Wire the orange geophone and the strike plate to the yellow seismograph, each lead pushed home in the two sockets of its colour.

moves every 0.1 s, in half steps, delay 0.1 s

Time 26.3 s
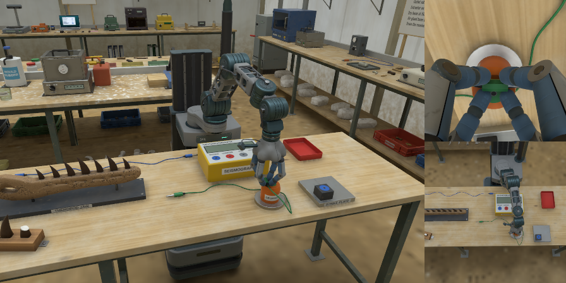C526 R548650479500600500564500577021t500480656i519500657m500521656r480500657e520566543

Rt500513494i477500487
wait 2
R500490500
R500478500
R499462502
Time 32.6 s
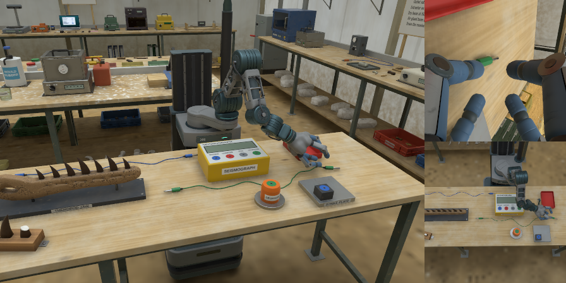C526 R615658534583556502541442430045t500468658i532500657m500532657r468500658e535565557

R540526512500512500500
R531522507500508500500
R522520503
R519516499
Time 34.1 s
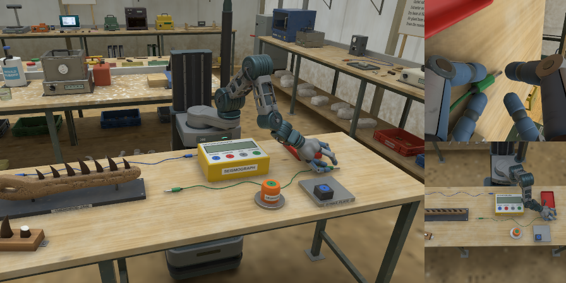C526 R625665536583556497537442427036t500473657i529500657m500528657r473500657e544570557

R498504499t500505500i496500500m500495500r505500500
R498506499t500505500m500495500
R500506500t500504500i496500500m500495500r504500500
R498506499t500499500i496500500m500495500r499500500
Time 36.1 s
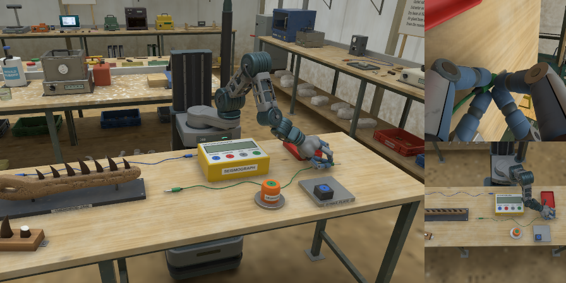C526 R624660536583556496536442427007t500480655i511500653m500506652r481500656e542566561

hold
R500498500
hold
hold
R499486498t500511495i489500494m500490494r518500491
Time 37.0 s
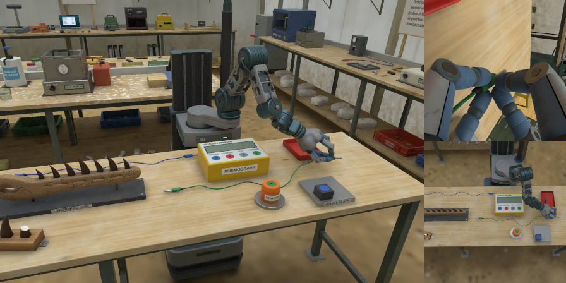C526 R623651534581559495540439431009t500480656i512500653m500507653r480500656e537559569

R463448435457480537500t500508496i492500496m500493496r514500493
R450460416451476546500t500510496i490500495m500491495r516500492
R443472405449474551500t500511495i488500493m500490494r518500490
R438476402450474554500t500512494i487500492m500488492r520500489
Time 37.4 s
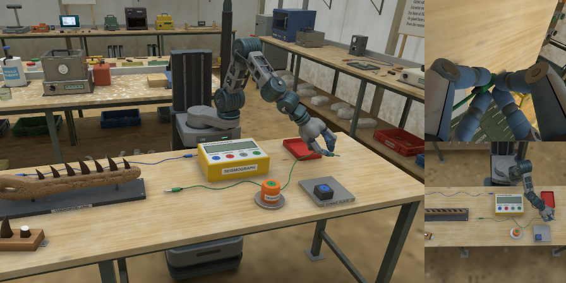C526 R614642519563576485566437459008t500480656i512500653m500507652r480500656e534555575

R435474403454478555500t500513494i485500491m500487492r522500488e515502507
R430468406460482555500r521500488e520504502
R429466411465484554500
R424462414469486553500
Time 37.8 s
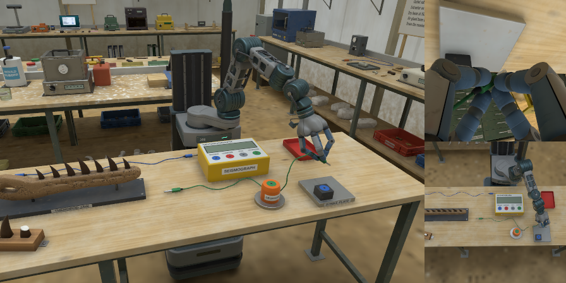C526 R599636499534588467591460488007t500480656i512500653m500506652r481500656e536556575

R420460419473488555500
R415456430478492558500
R411458442482498559500t500512494i486500492m500489492r520499489
R405468461489502557500
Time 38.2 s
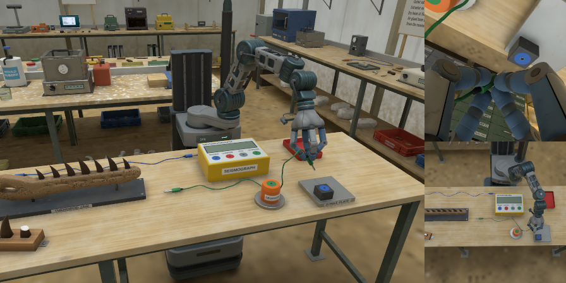C526 R580627482502589454600497500007t500480656i512500653m500506652r481500656e542559571

R405482482496506555500
R413508503502510549500
R428534516507512540500
R451550518506510527500
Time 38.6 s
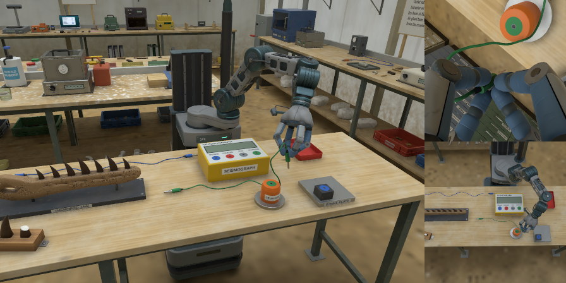C526 R561625480471583454595531496007t500480656i512500653m500506652r481500656e549565566

R469556514506506516500
R485546508t500510496i490500494m500492495r517499491
R494530505501502502500t500505498i497500498m500498499r510499495
R499514502t500503499i499500500m500501501r507499497
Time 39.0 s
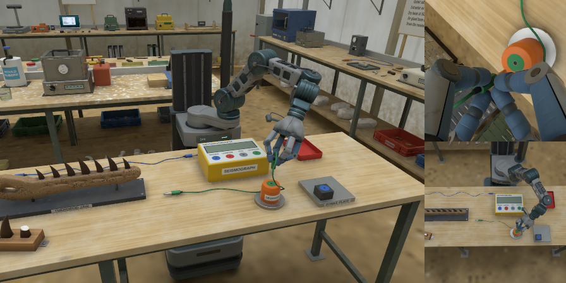C526 R555634482461582458591540493008t500480656i512500653m500507652r480500656e550566566

hold
Rr508499497
Rt500505498i497500498r508499496
hold
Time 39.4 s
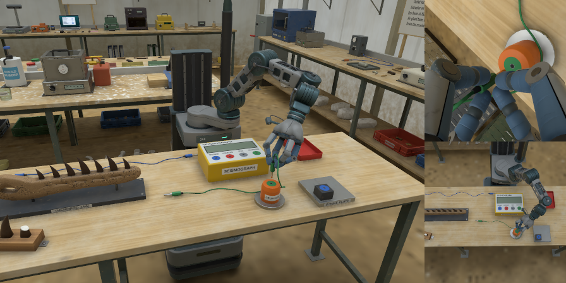C526 R555635483460582458591541493011t500479656i514500654m500508653r480500656e551567566

R500504500
R500510500
R500518500
R502524499
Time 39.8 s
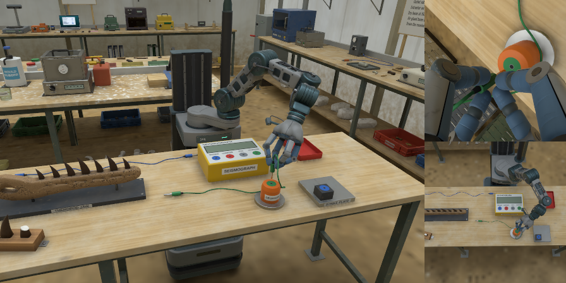C526 R555637483460582458591541493011t500479656i513500654m500508653r480500656e551567565

R502524501
R500520500
R498516499r508499497
R498512499r508499497
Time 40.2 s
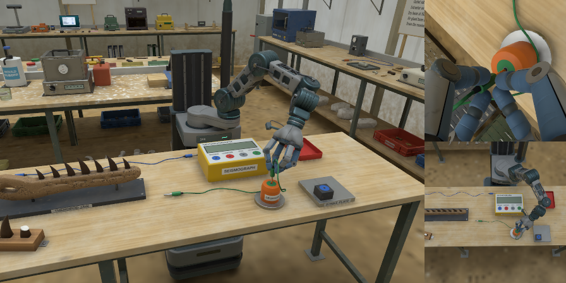C526 R555642483460582458591541493011t500479656i513500654m500508653r480500656e551567565

R500506500r508499497
Rr508499496
Rr508499496
Rr508498496
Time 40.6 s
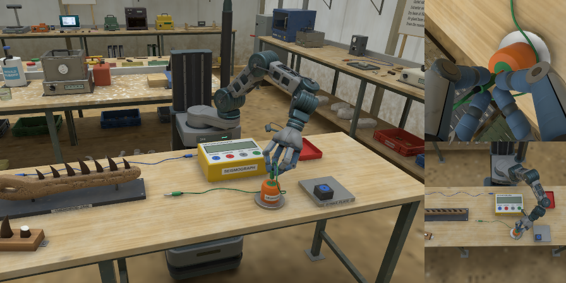C526 R555643483460582458591541493011t500479656i513500654m500508653r480500656e551567565

Rr508498496
R500502500t500507497i494500497m500496498r511498495
R500510500t500512494i487500493m500488493r518498490
R500518500t500515492i483500490m500485490r522498487
R500522500i483500490m500485490r523498487
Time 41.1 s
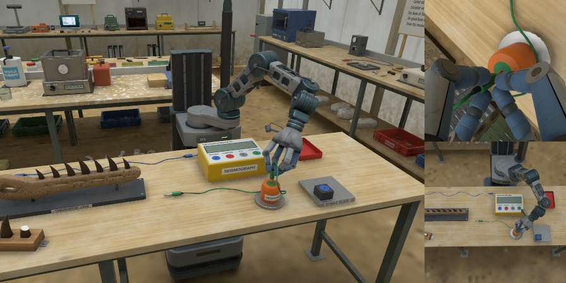C526 R555644482460582458591541493008t500480656i512500653m500507652r481500656e551568565

R500526500t500518491i479500486m500481487r527498484
R500526500t500521488i474500481m500477482r532499479
R501530502t500524486i470500477m500474478r536499474
R500538500t500527483i466500472m500474476r540499470
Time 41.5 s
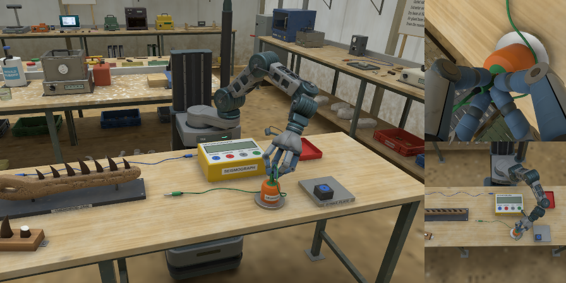C526 R556647483460581457591540492000t500480655i512500654m500498647r481500655e552568564

R500536500t500529480i463500467m500482482r542500465
R498524501t500531479i470500471m500489491r541500464
Ri473500473m500491494
hold
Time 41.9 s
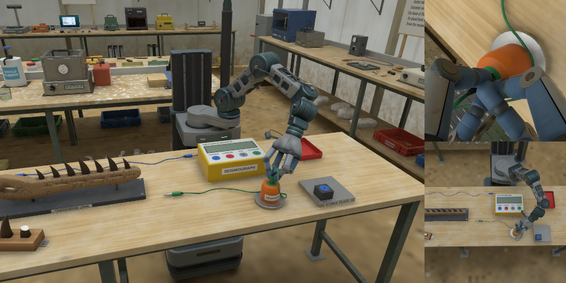C526 R556650483460581456591540492000t500481655i501500648m500485635r485500654e553569564

hold
R496508499
R494498498i475500475m500493497
R494496498
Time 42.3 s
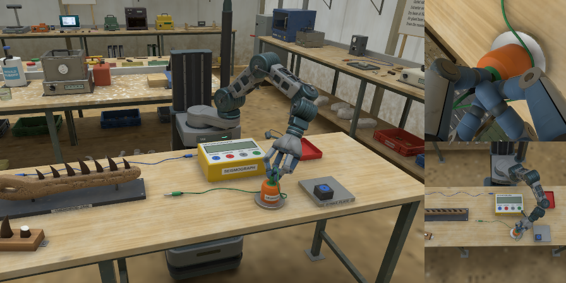C526 R556650483460581457591541493000t500480655i500500647m500484634r485500654e552569564

hold
R494502498
R494504498t500530481i478500478m500497500r538500467
Rt500525485i484500485m500503505r532500475
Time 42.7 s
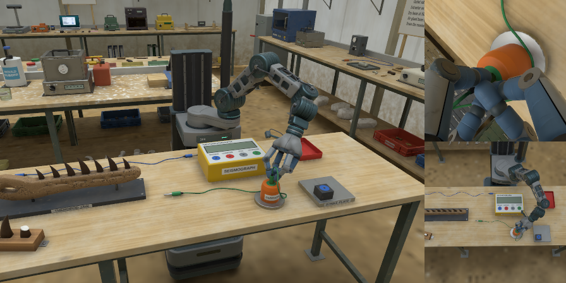C526 R556649483461582457591540493000t500480655i499500647m500483633r486500654e552569564

Rt500522488i489500490m500507509r527500480
R496500493t500519490i492500493m500510511r524500484
R496498493t500517491i493500494m500511512r521500486
R496496493t500516492i494500495m500512513r520500487
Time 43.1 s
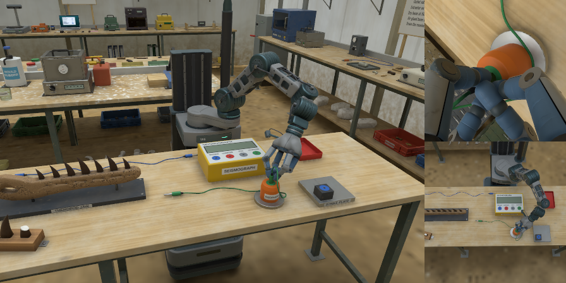C526 R556649484460582458591541493000t500480655i501500648m500484634r485500654e552568564

R496492493t500516493i495500496m500513513r519500488
R498488493t500509496i503500500m500521517r510500493
R499486496t500501499i515500505m500532520r498500499e503502505
R501484498t500486502i531500508m500543521r480500504
